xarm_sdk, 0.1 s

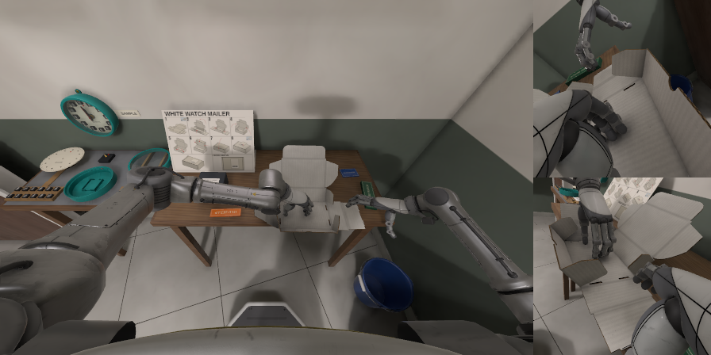R 455 -394 838, -24 30 -92, 72 69 4, 104, tips 6 -39 115, 25 142 112, 6 143 112, -11 143 108. L 508 -124 818, 0 0 -100, -14 99 0, 68, tips 12 -9 134, 25 -94 135, 6 -93 135, -11 -94 131. Base. Head 0 49. Camera 131 -2 1478, 66 0 -75, 0 -100 0
right.set_servo_cartesian([454.8, -394.4, 838.1, 177.8, -22.4, 134.9])
right.set_gripper_position(850)
right.move_thumb(5.7, -39.0, 114.8)
right.move_index(24.9, 142.1, 111.7)
right.move_middle(6.3, 142.6, 112.4)
right.move_ring(-11.3, 143.4, 107.9)
left.set_servo_cartesian([508.1, -124.0, 818.3, -179.8, 0.2, -171.8])
left.set_gripper_position(558)
left.move_thumb(11.7, -9.0, 134.3)
left.move_index(24.7, -93.5, 135.2)
left.move_middle(6.1, -93.2, 135.0)
left.move_ring(-11.4, -94.4, 131.4)
base.move(0.0, 0.0, 0.0)
head.move(0.0, 48.7)

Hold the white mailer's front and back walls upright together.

right.set_servo_cartesian([481.3, -379.0, 840.7, 177.6, -33.3, 123.0])
right.move_thumb(5.2, -39.4, 114.2)
right.move_index(24.9, 142.8, 111.9)
right.move_middle(6.5, 143.0, 112.6)
right.move_ring(-11.4, 143.4, 108.0)
left.set_servo_cartesian([507.9, -122.8, 809.8, -179.0, -0.1, -171.6])
left.set_gripper_position(438)
left.move_thumb(12.7, -16.2, 134.1)
left.move_index(24.7, -93.3, 135.3)
left.move_middle(7.0, -94.2, 135.1)
left.move_ring(-11.5, -94.7, 131.4)
